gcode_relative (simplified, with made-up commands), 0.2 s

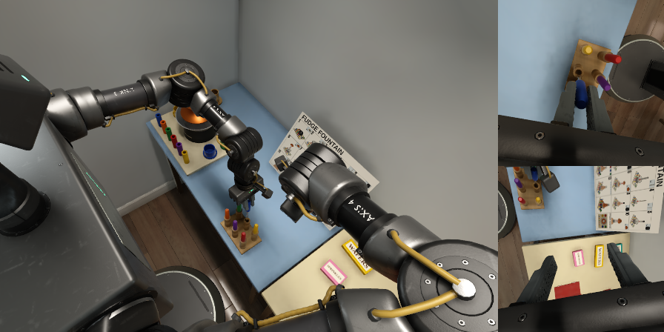R 505 -168 1226, 33 13 -94, 93 11 34, 68. L 478 -2 973, 0 -17 -98, -100 -2 0, 15. Base. Camera 182 -312 1867, 37 41 -83, 78 -63 4

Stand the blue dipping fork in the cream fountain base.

T2 G91 G1 X0.5 Y14.6 Z39.6 A-0.1 B0.1 C6.5 S8.2
